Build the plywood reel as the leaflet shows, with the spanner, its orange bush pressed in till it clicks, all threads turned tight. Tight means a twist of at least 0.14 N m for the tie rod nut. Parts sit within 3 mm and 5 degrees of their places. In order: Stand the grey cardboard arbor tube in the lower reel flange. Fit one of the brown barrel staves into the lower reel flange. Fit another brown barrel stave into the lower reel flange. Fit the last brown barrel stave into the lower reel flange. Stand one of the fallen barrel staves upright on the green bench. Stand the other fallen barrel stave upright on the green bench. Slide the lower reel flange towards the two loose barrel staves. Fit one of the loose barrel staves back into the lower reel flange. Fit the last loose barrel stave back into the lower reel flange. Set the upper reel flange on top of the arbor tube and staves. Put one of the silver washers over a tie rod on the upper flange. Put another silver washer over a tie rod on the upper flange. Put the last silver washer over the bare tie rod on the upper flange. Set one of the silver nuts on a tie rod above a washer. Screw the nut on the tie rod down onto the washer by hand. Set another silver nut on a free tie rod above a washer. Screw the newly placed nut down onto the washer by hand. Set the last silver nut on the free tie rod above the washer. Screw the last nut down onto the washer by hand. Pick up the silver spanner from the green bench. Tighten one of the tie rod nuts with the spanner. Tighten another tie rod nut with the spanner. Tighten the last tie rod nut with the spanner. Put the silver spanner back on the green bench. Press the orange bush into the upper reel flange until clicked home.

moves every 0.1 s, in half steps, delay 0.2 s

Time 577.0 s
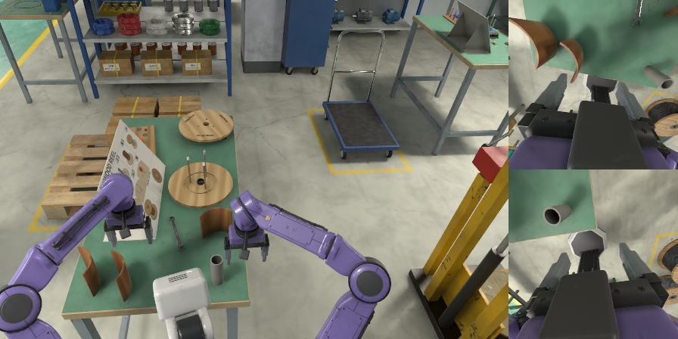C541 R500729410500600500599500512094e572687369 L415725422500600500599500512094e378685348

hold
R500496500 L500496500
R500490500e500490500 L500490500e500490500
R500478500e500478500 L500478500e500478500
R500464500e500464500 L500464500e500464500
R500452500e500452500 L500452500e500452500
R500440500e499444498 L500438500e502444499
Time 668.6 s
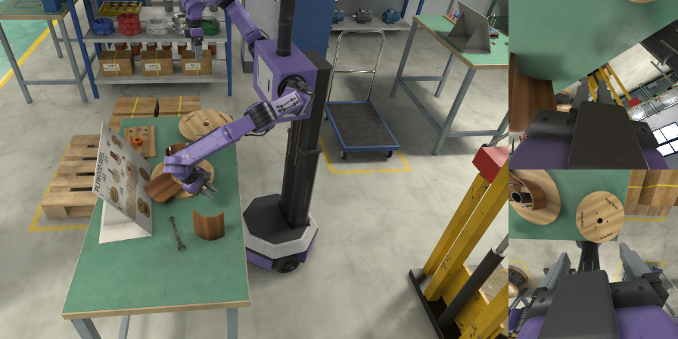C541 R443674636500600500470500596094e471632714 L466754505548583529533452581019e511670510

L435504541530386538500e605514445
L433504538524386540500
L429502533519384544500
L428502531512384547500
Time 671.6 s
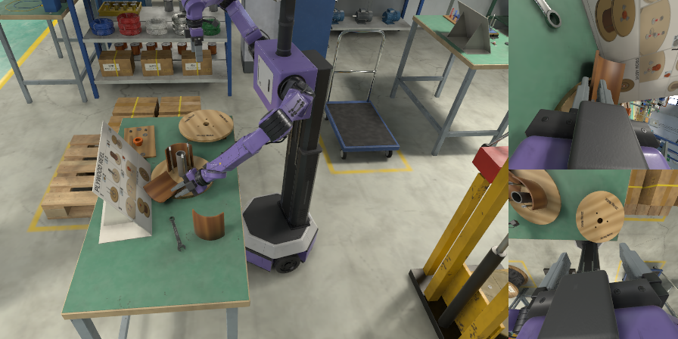C541 R443674636500600500470500596094e471632714 L425770519419559501446426541019e521673504

hold
hold
hold
hold
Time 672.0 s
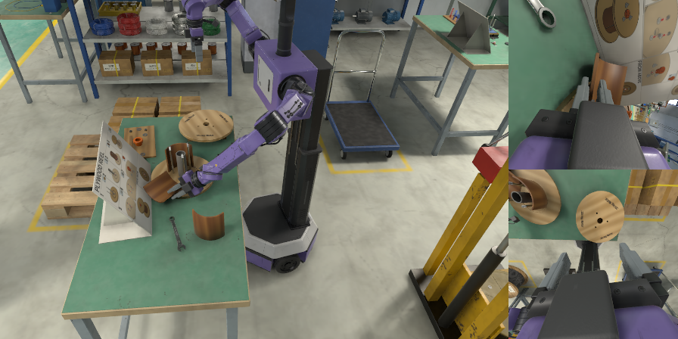C541 R443674636500600500470500596094e471632714 L422772519419559501446426541019e519675505

L500500500500500500481
hold
hold
hold
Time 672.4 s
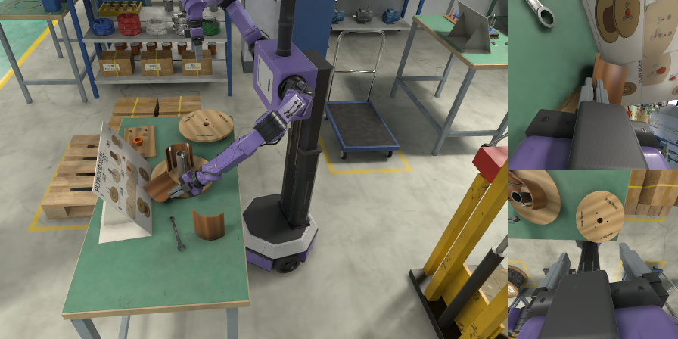C541 R444674636500600500470500596094e471632714 L422772519419559501446426540005e519675505

hold
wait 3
L508486494
L517472489
L528454483500498497500
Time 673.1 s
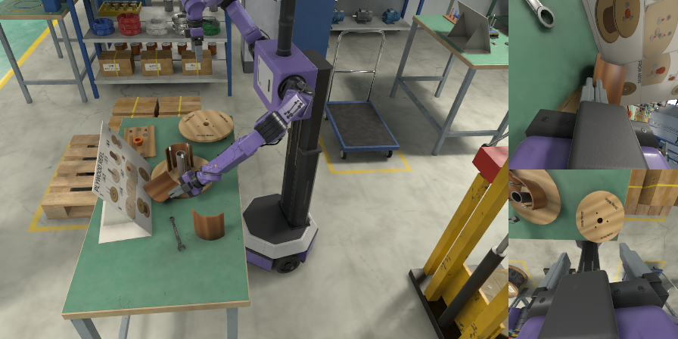C541 R444674636500600500470500596094e471632714 L423772519419559502446426540005e519675505

L538446483505496496500
L554434481508490491500
L569428478516484485500
L583424475521476478500
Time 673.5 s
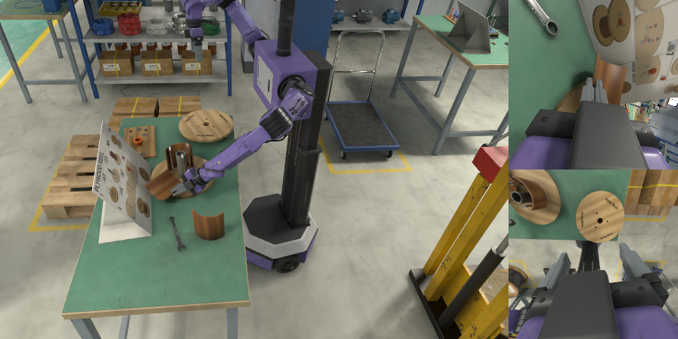C541 R443674636500600500470500596094e471632714 L428764516421561501444427538005e526667503

L593426475527470476500
L597426474533466474500
L600428475537462473500
L600426475542460472500
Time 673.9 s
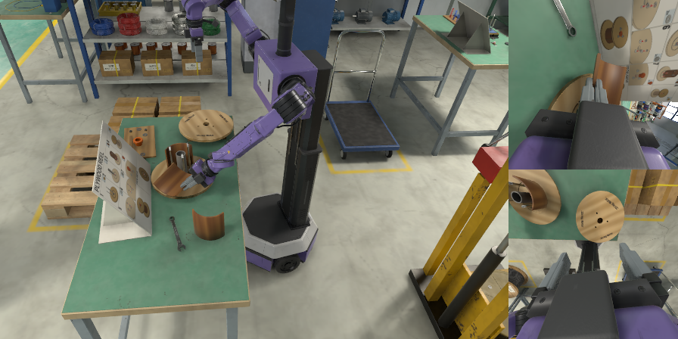C541 R443674636500600500470500596094e471632714 L441752513428570499432430520005e536651507

L597430474546458474500
L585440479542462479500
L570454483539466485500e542444546
L558464487536470487500e512446554
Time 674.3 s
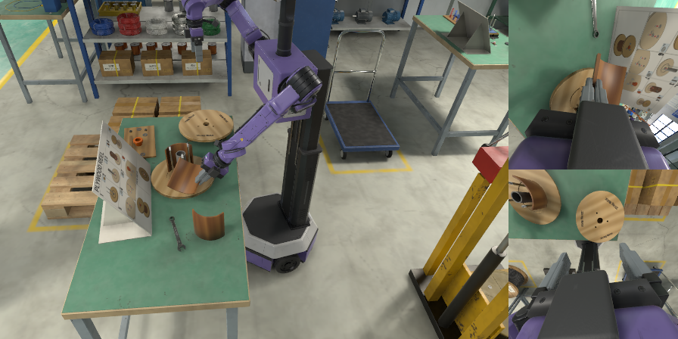C541 R444674636500600500470500596094e471632714 L458741509439579503421440486005e546636515

L550468489533472490500e488444563
L557470488545464492500e479446567
L570468485562450494500e478454563
L579482484581438502500e485476535
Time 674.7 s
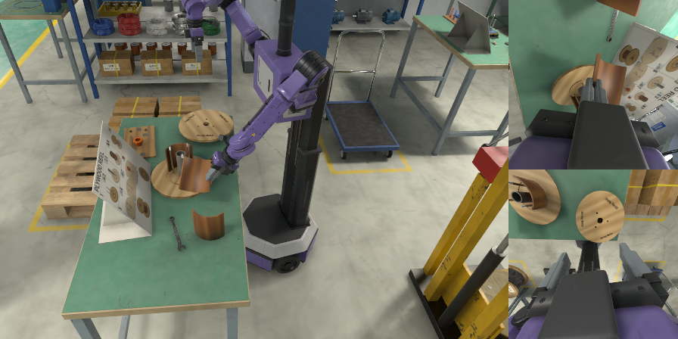C541 R443674636500600500470500596094e471632714 L467736507443582510422451461005e547627524

L578502482590430510500e490504497
L566534481590428520500e493538452
L549566482584432528500e497570416
L533592484568440531500e493596398
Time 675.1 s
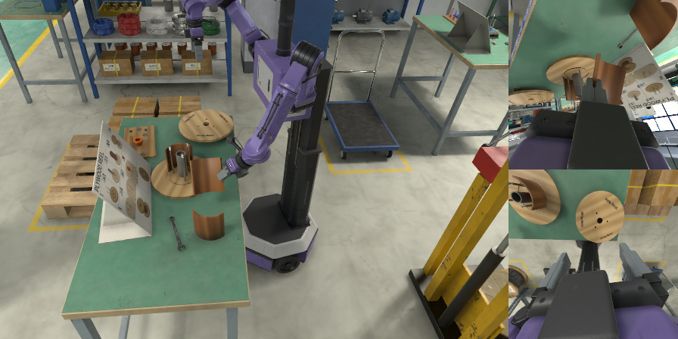C541 R444674636500600500470500596094e471632714 L479737505432570523447476418005e546626526

L520606487552452530500e492616397
L510612490537462524500e506626404
L505612493525472519500e520630415
L503600498516480513500e528616435
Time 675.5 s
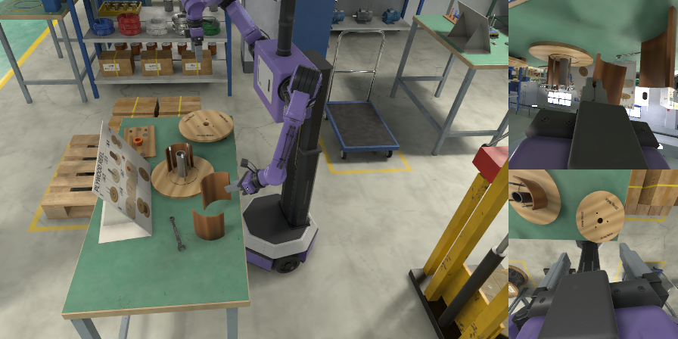C541 R443674636500600500470500596094e471632714 L482753503417551522472496404005e545642510

L503580498
L502554499
hold
hold
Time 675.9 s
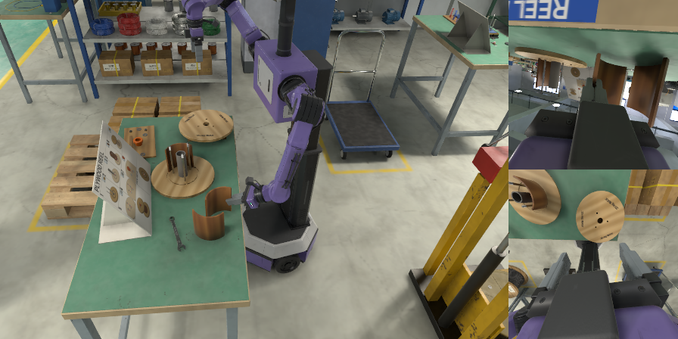C541 R444674636500600500470500596094e471632714 L482766503413546519479500402005e548658502

hold
hold
hold
hold
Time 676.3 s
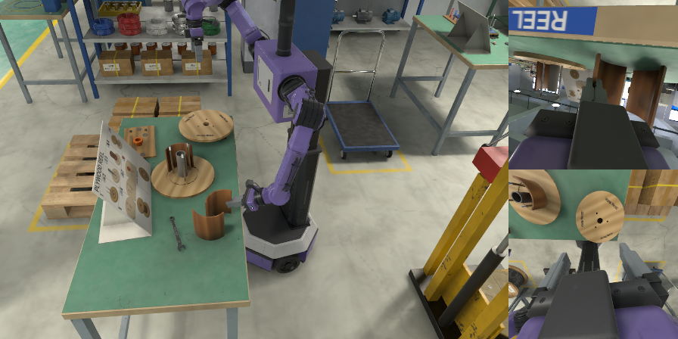C541 R444674636500600500470500596094e471632714 L482766503413546519479500402005e549660501

hold
hold
L501502502500500500517
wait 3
L504496499
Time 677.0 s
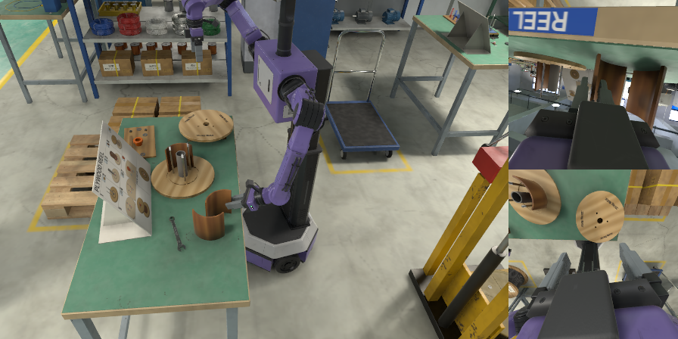C541 R444674636500600500470500596094e471632714 L482767503413546518479500402022e549660501

L519488495
L539474492
L553460489
L554440488
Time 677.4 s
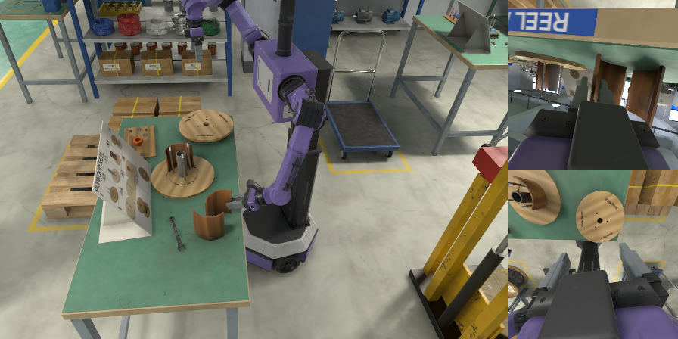C541 R443674636500600500470500596094e471632714 L485765502413546519479500402022e549658502

L539410492e470414546
L522384495e448394569
L504370502e426388587
L489374511498508501500e432400592
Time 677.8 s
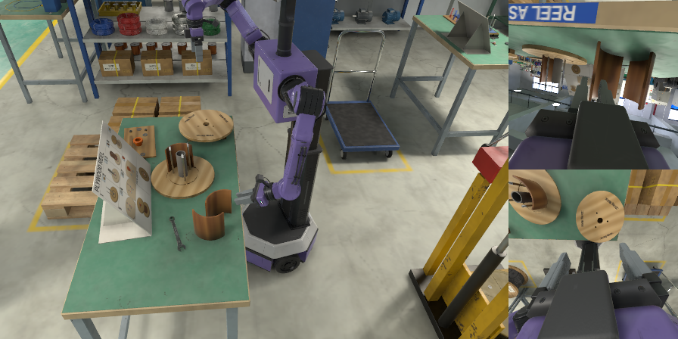C541 R444674636500600500470500596094e471632714 L492751501413546518479500402022e546646508

L464396539494534502500e440428578
L443422563488562504500e443456560
L430444586481586505500e439476548
L429458597478598505500e435486547
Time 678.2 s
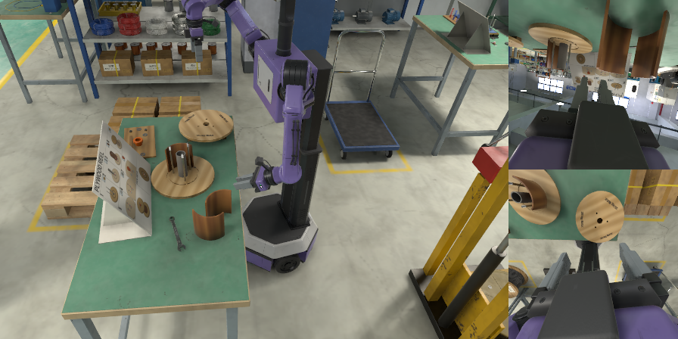C541 R444674636500600500470500596094e471632714 L488736505416547528467497406022e535632521

L434468601474602503500e430490550
L443474599471602502500e428492557
L454478593467602500500e427492566
L460480585464600500500e427492573
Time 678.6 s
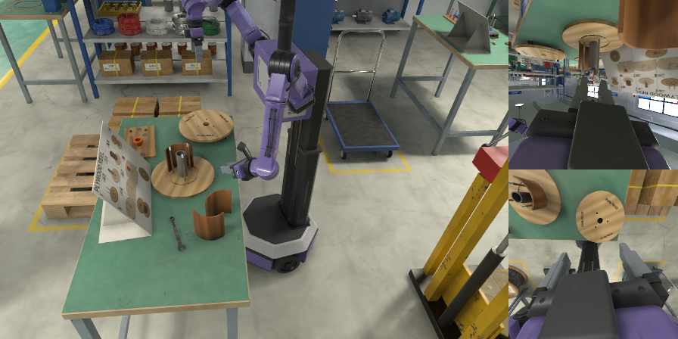C541 R443674636500600500470500596094e471632714 L477730520440552561424485437022e525630529

L461482574462600500500e436492576
L461484564457598501500e442492582
L457484552453596502500e447494591
L449482543450594504500e448496602
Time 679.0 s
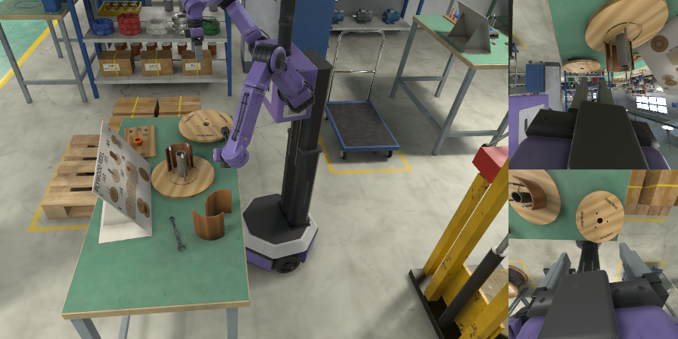C541 R444674636500600500470500596094e471632714 L470727533482568571403477497022e514629540

L439476536445590508500e453500611
L430474530442588513506e460502621
L417486527436580520500e473502621
L409502524431574526500e489498603
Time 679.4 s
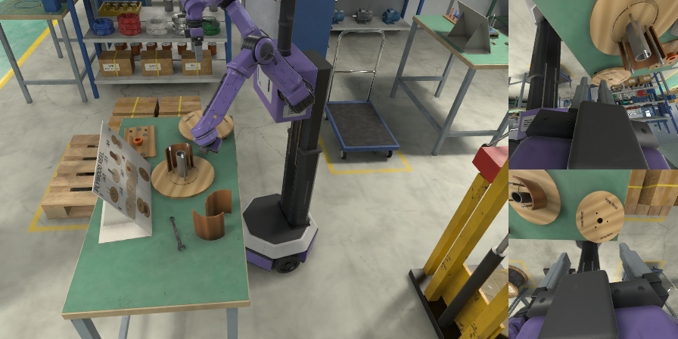C541 R443674636500600500470500596094e471632714 L462724538507584553412480544022e506628557

L402520521428568534500e502494580
L401530520430562535500e506494556
L406538523447548529500e496506524
L415544524468534520500e481518495
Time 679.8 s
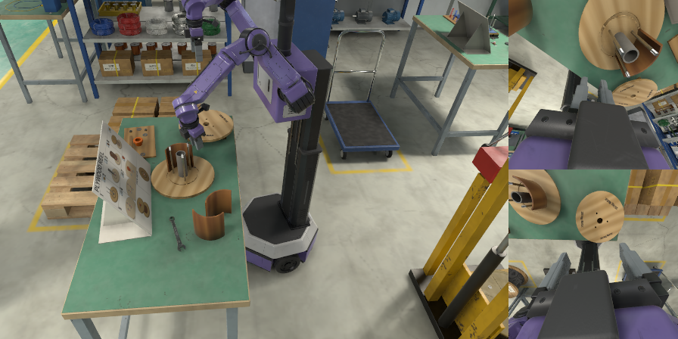C541 R443674636500600500470500596094e471632714 L445726542506599510442495581028e505628571

L432544523e473524475
L451538516495510507500
L471526508
hold
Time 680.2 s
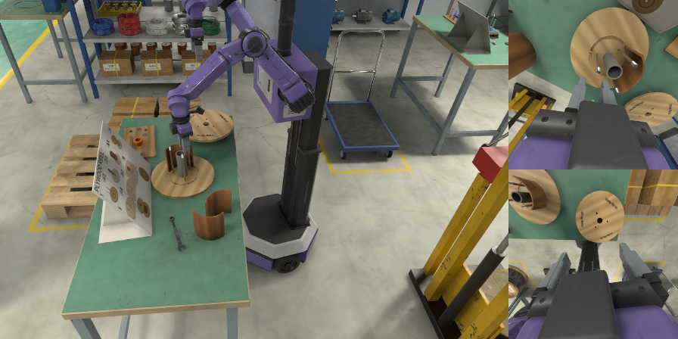C541 R443674636500600500470500596094e471632714 L435732545501600500452500588028e501631570

hold
hold
hold
hold
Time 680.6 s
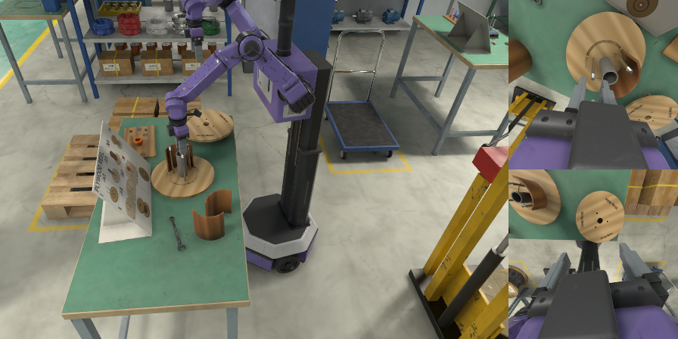C541 R444674636500600500470500596094e471632714 L434734545500600500453500588028e500632569

hold
hold
hold
L500516500500500500493
L500532500
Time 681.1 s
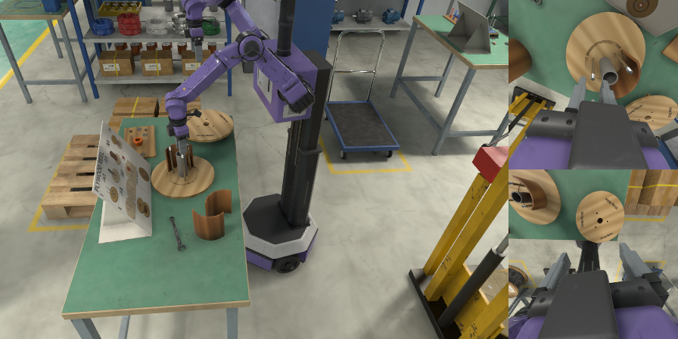C541 R443674636500600500470500596094e471632714 L434734545500600500453500588028e500632569

L500546497500498500497
L500548497
L500544497
L500534500500500500500
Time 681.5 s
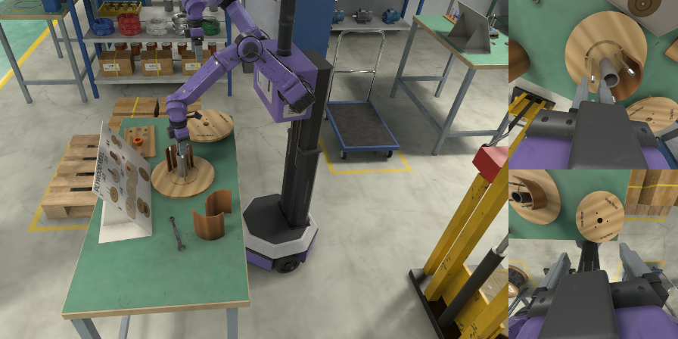C541 R443674636500600500470500596094e471632714 L434739545500600500452500588020e498635568

L500522500
hold
hold
hold
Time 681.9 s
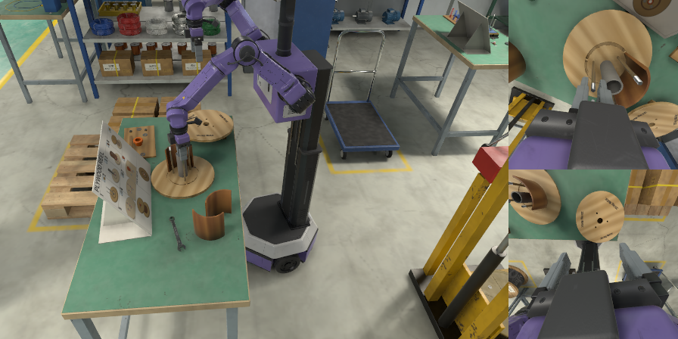C541 R443674636500600500470500596094e471632714 L434744545500600500452500588020e496637567

L501500502500500500493
hold
L501500502500500500495
L500500500
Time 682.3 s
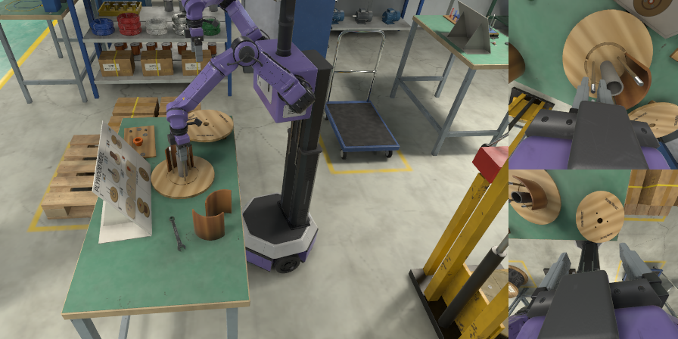C541 R443674636500600500470500596094e471632714 L434744545500600500452500588013e496637567

L500500500500500500497
hold
hold
hold
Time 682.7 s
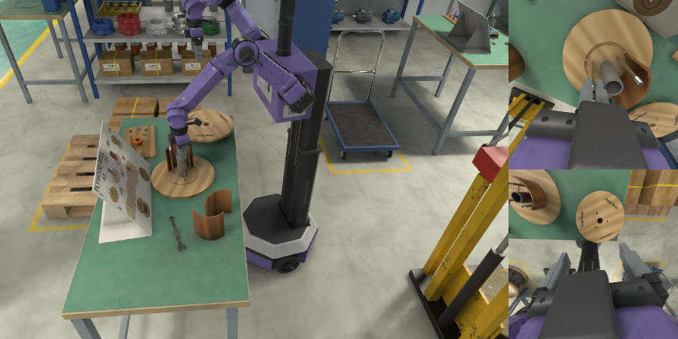C541 R444674636500600500470500596094e471632714 L434744545500600500452500588008e496637567

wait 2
L503500498
L506500495
L514500492
L518500488
L524500486
L529500482
L532500480
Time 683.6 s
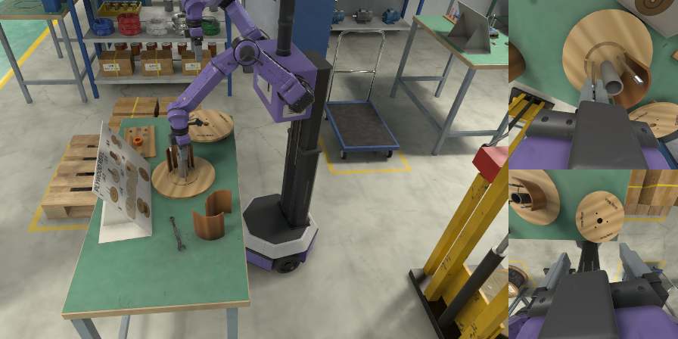C541 R443674636500600500470500596094e471632714 L436744544499600500452500588008e497636567

L535500480
L535500480500500497504
L535500480
L535500480
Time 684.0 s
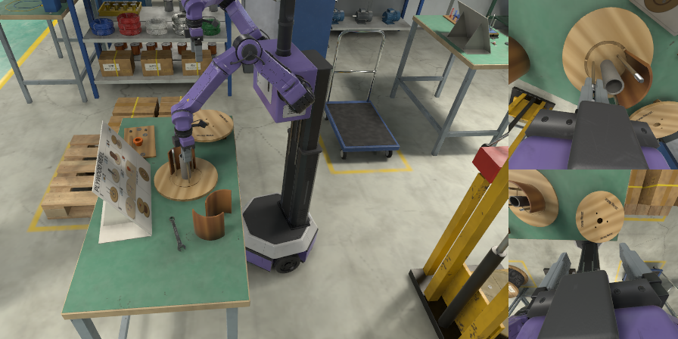C541 R443674636500600500470500596094e471632714 L440744542500600500452500588008e499634565

L535498480
L535498480
L535498480
L534498478
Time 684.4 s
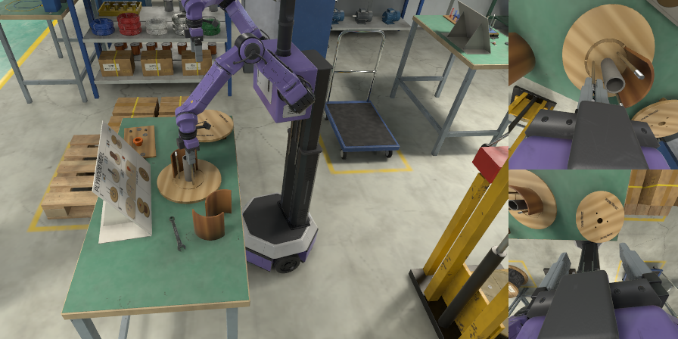C541 R443674636500600500470500596094e471632714 L445744538500600500452500588008e501632564

L532498480
L534498481
L534498481
L529496482
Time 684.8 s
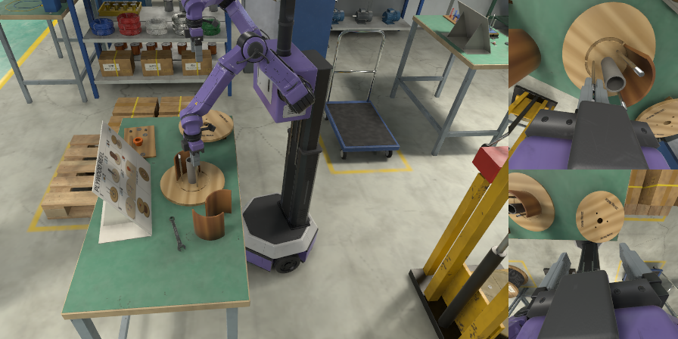C541 R443674636500600500470500596094e471632714 L449744536501600500452500588008e503630562

L526496485
L521496488
L518496491
L512496493
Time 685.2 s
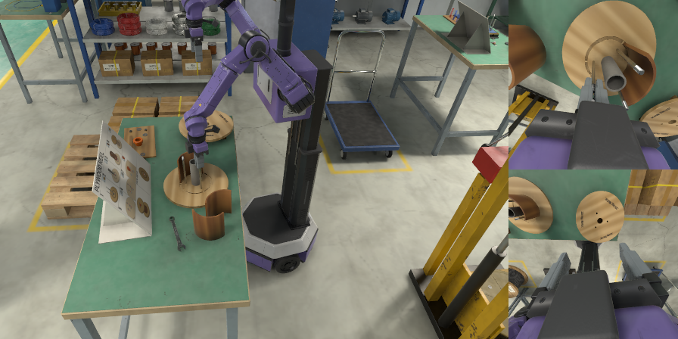C541 R443674636500600500470500596094e471632714 L453744533500600500452500588008e505629561

hold
hold
hold
hold
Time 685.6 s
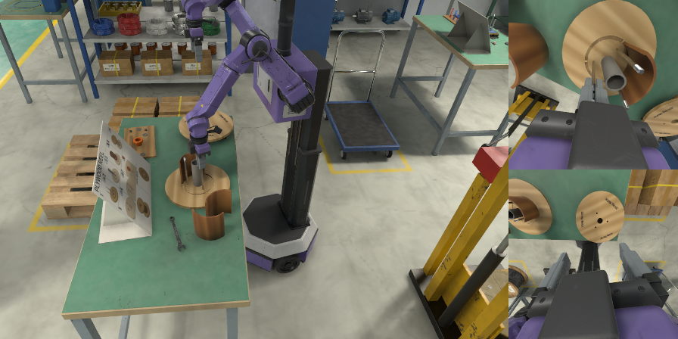C541 R443674636500600500470500596094e471632714 L455744532501600500452500588008e505628560

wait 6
L503494500
L503492500
hold
hold
hold
hold
L500496500500500500514
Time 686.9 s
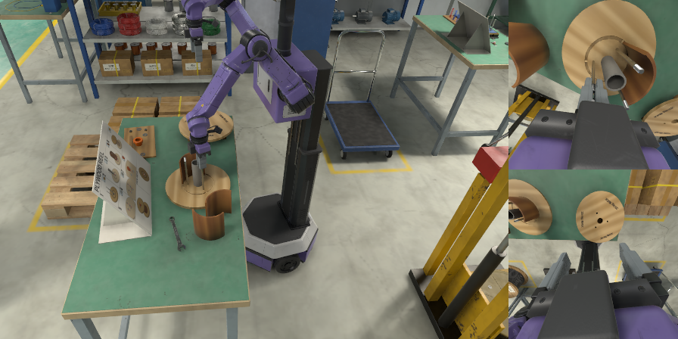C541 R443674636500600500470500596094e471632714 L455744532501600500452500588008e505628561

hold
L501498502
hold
L500490500
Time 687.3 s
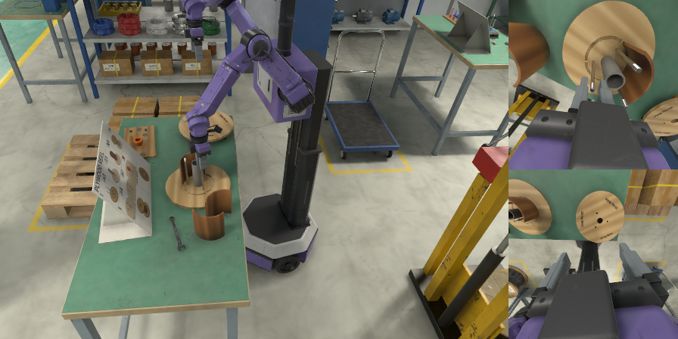C541 R444674636500600500470500596094e471632714 L455743532501600500452500588022e506628561

L500472500
L502448499500500500520
L503428500
L507426492
L511438479500498500500
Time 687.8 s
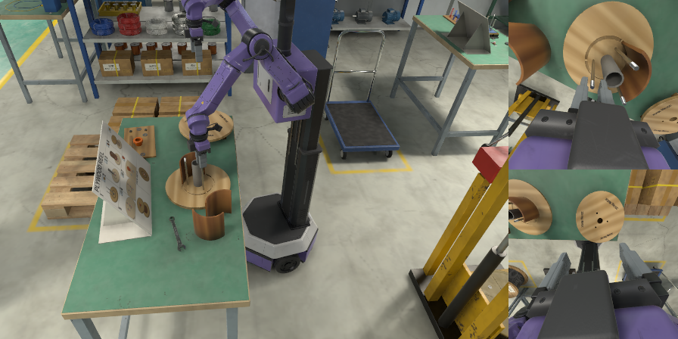C541 R443674636500600500470500596094e471632714 L455739532501600500452500588042e509625562

L521462453500494500500
L533488426500490500500
L543508402500488500500
L552520388500486500500
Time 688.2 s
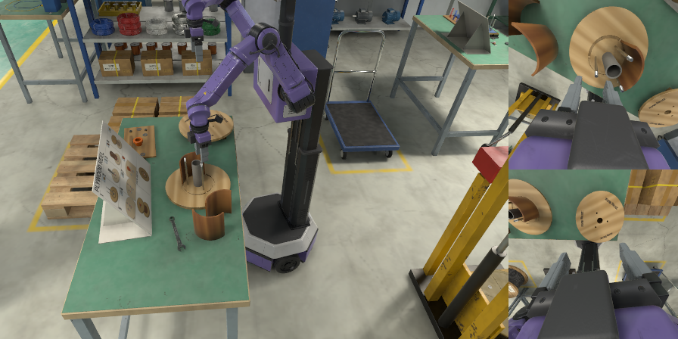C541 R444674636500600500470500596094e471632714 L458729527500600500450500586042e514622561

L553526384500488500500
L553528389500488500500e500516439
L545536406498490501500
L532550431498490501500
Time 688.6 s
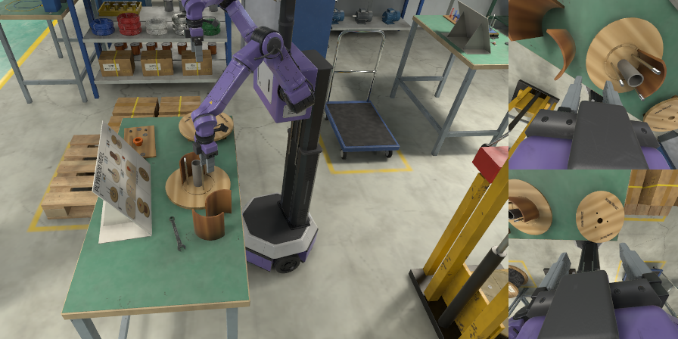C541 R444674636500600500470500596094e471632714 L465732511500600500445500583042e515624550

L519558457
L511554479
L504540489
hold
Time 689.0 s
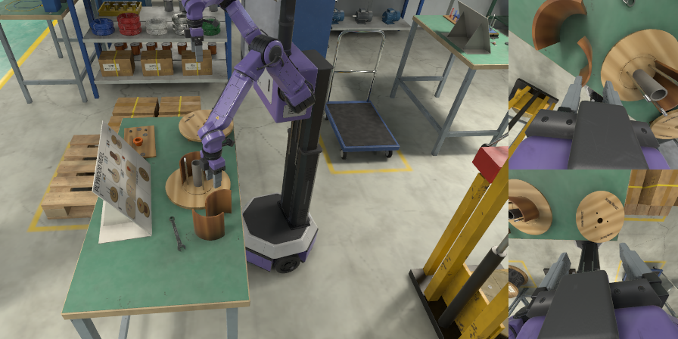C541 R444674636500600500470500596094e471632714 L470740501500600501441499580042e513628543

L500510500
hold
hold
hold
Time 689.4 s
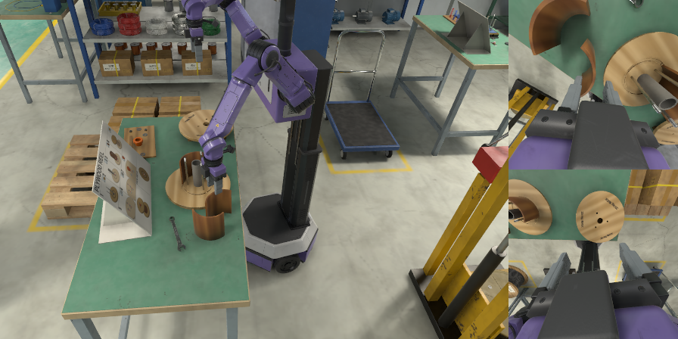C541 R443674636500600500470500596094e471632714 L470744500500600500440500580042e512629542

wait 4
L500502500
hold
hold
hold
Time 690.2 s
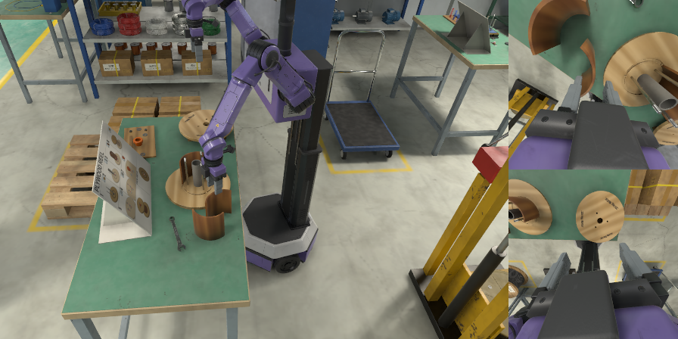C541 R444674636500600500470500596094e471632714 L470744500500600500440500580042e511629542

hold
L497520500
L496538498
L496558498
L498566497
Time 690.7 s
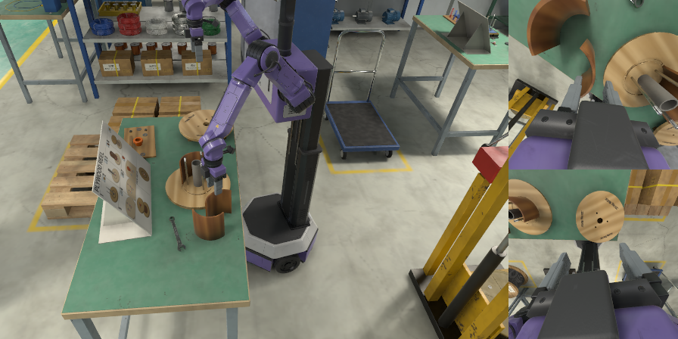C541 R444674636500600500470500596094e471632714 L470746500500600500440500580042e510631541

L499562498500498500500
L500550500
L501532502
L501516502500500500500
